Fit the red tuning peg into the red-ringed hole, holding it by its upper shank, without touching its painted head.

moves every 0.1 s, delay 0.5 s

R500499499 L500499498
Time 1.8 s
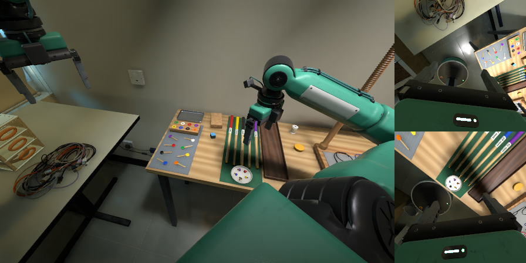C541 R551595356501600500577499563110e632571322 L412551347500600500578500563110e388508258

hold
R499500499500501500500
R497501500500503501500
R496502501500504502500
R494503501499505503500e497505503
R492504502498507504500e498507503
R491505503498509505500e498506502
R489506504498511505500e498507503
R487507505498512506500e496508504
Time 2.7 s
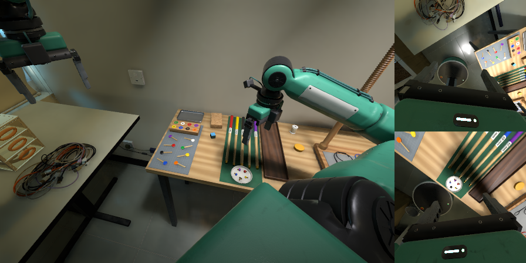C541 R550595356500600500579500561110e632570322 L412551347500600500578500563110e388508258

R485508505497513506500e495508505
R484509506496514506500e494509506
R482509507495515507500e495508506
R480510507495516507500e493510507
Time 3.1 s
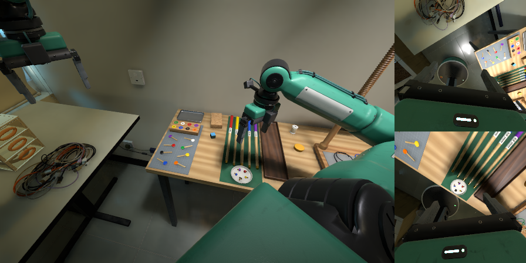C541 R547598358493600497586507551110e631573323 L412551347500600500578500563110e388508258

R479510507494517507500e492511508
R477510507493518507500e493509508
R476510507493519507500e490511509
R474510508492519507500e491510509
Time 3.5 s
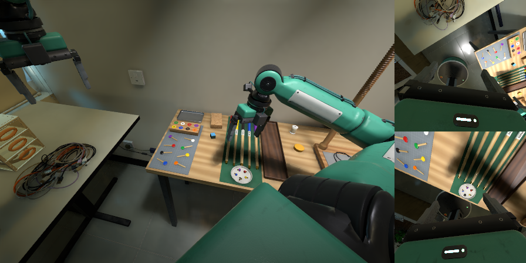C541 R540602361483598494593518531110e629577325 L412552347500600500578500563110e387508258

R473511509492519507500e488509511
R473510509491519506500e488508512
R473509508491519505500e488508512
R472509508490519505500e486507513
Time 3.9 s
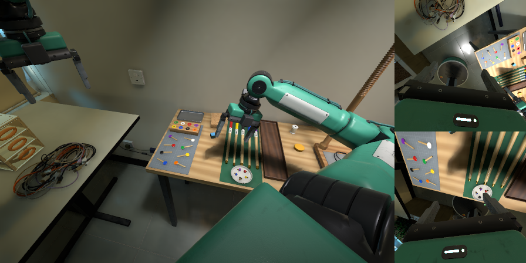C541 R530607365471595490596529503110e625581328 L412551347500600500578500563110e388508258

R472509508490518505500e488505512
R473509508490518504500e487504513
R474508508490518503500e486504513
R474507508491517503500e486502513
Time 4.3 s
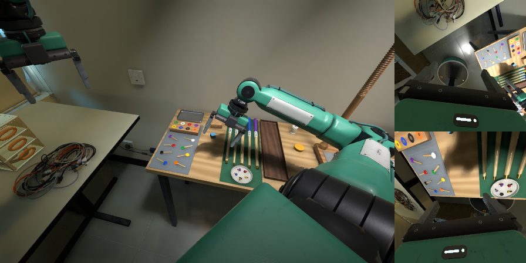C541 R518612369459591488589536471110e621585333 L412551347500600500578500563110e388508258

R475507508491517503500e487501512
R477507508491516502500e488500512
R478507507491515502500e487499512
R480506507492515502500e488498511
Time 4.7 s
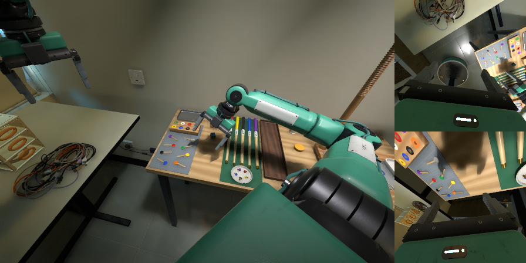C541 R506616373451586486575533442110e615587338 L412551347500600500578500563110e388508258

R482505507492514501500e489497511
R484505508493513501500e489497510
R485504507494512501500e490497509
R488503507495511501500e491496508
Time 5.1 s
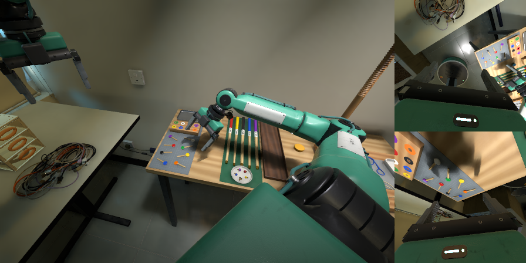C541 R495620377445582487556525421110e609587344 L412552347500600500578500563110e388508258

R489503506495510500500e491497508
R491503505495509500500e492497507
R492502505496507500500e493498506
R494501504497506500500e494497505
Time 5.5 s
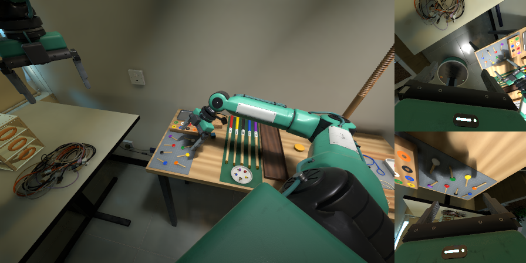C541 R487623381441580489538515409110e605585348 L412552347500600500578500563110e388508258

R496500503498505500500e495498504
R497500502499504501500e496499503
R498500501
R499499500500501500500
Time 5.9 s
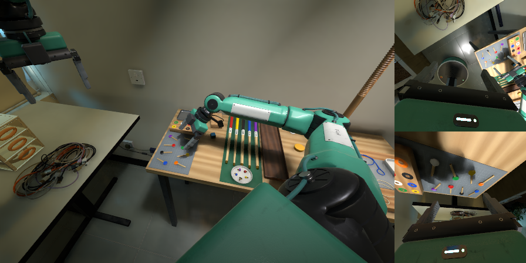C541 R482625384440579491524507403110e602583352 L412551347500600500578500563110e388508258

hold
hold
R500499498500500500500
hold
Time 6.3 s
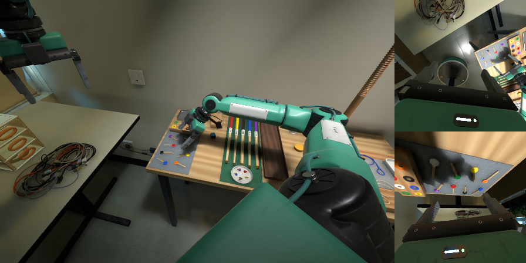C541 R480626386439579493517504402110e600582353 L412551347500600500578500563110e388508258

R500498498
R500498497
hold
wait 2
R480501509499506503460
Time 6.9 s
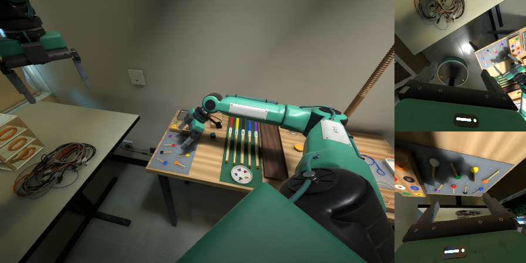C541 R480626386439579493517504402110e600582353 L413551347501600500578500563110e388508258

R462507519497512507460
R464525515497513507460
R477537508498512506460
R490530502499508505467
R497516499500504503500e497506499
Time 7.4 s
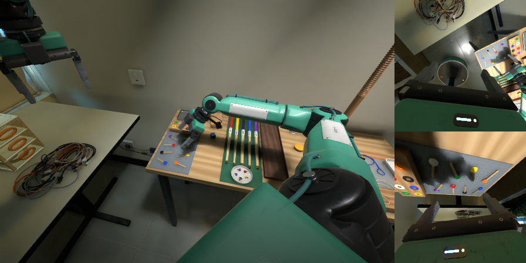C541 R480626385439579493517504402110e600581353 L413551347501600500578500563110e388508258

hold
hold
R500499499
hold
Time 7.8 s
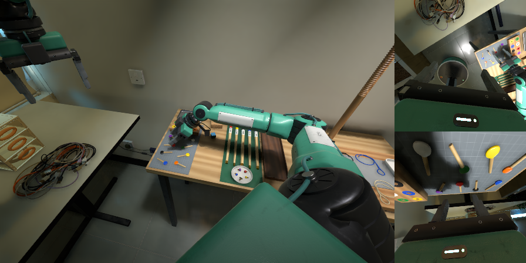C541 R467635392431572501499500400048e591592355 L413552347501600500578500563110e388508258

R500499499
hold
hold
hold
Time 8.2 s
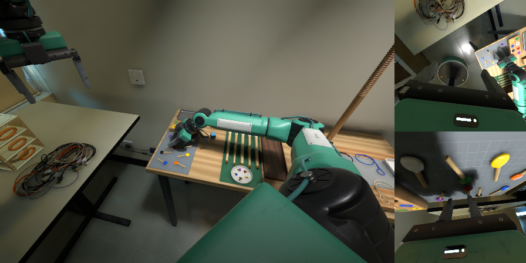C541 R466640392429571503495500400036e591593355 L413551347500600500578500563110e388508258

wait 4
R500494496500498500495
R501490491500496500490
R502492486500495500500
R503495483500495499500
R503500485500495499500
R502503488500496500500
